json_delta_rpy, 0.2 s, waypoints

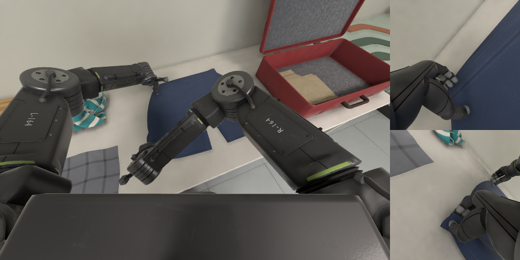R 298 185 771, 1 0 -100, 91 42 1, 0, tips 13 39 99, 16 51 104, 4 51 103, -10 53 102, -23 54 92. L 685 210 774, 0 0 -100, -98 -20 0, 48, tips 13 -11 104, 18 -72 105, 3 -71 105, -10 -69 102, -23 -69 93. Base. Head 0 60. Camera 119 1 1313, 50 0 -87, 0 -100 0

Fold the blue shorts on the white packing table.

{"right": {"position": {"x": 4.7, "y": 1.8, "z": -2.6}, "rotation": {"roll": 0.0, "pitch": 0.1, "yaw": -0.1}, "thumb": {"thumb_x": 4.0, "thumb_y": 22.0, "thumb_z": -13.0}, "index": {"index_x": 1.0, "index_y": -19.0, "index_z": -7.0}, "middle": {"middle_x": 0.0, "middle_y": -9.0, "middle_z": -2.0}, "ring": {"ring_x": 0.0, "ring_y": -5.0, "ring_z": 0.0}, "little": {"little_x": 0.0, "little_y": -4.0, "little_z": 0.0}}, "left": {"position": {"x": -5.1, "y": -0.3, "z": -4.0}, "rotation": {"roll": -0.1, "pitch": 0.6, "yaw": 0.0}, "grip": 0.49, "thumb": {"thumb_x": 0.0, "thumb_y": -4.0, "thumb_z": 0.0}, "index": {"index_x": 0.0, "index_y": 5.0, "index_z": 0.0}, "middle": {"middle_x": 0.0, "middle_y": 5.0, "middle_z": 0.0}, "ring": {"ring_x": 0.0, "ring_y": 5.0, "ring_z": 0.0}, "little": {"little_x": -0.6, "little_y": -1.9, "little_z": -1.3}}, "base": {"forward": -0.1, "left": -0.1, "turn_left": 0.0}, "head": {"pan": -0.1, "tilt": 0.0}}
